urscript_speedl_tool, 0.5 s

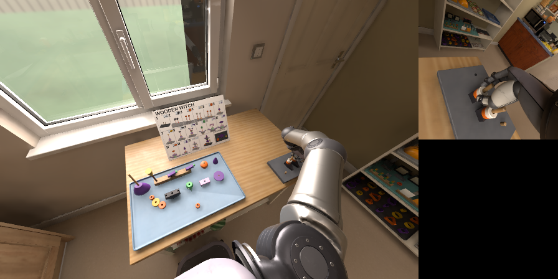R 484 652 437, 11 98 17, 81 1 -59, 17, tips 12 23 104, 20 52 106, 5 54 104, -8 34 53. Base. Head -23 49. Camera 720, 0 75 66, 100 0 0

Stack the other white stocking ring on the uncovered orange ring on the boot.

speedl(in_tool([0.000, 0.000, -0.023, 0.00, 0.00, 0.00]), a=5)
rq_move(158)
set_thumb([-0.001, -0.018, 0.001])
set_index([0.001, 0.023, 0.001])
set_middle([0.000, 0.017, 0.001])
set_ring([0.000, 0.000, 0.000])
set_base([0.000, 0.000, 0.000])
set_head([0.00, 0.00])
